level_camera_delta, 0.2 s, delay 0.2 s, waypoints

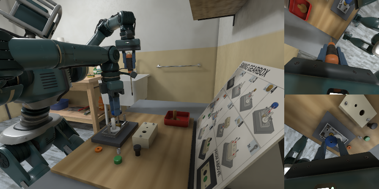R -117 203 524, 0 100 0, 50 0 -87, 36. L -62 50 707, 0 100 -2, -100 0 7, 29. Base. Camera 1159, -2 26 96, 100 6 0

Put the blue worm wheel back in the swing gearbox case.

R500507500500499499465 L500500500500500500472 B500500500
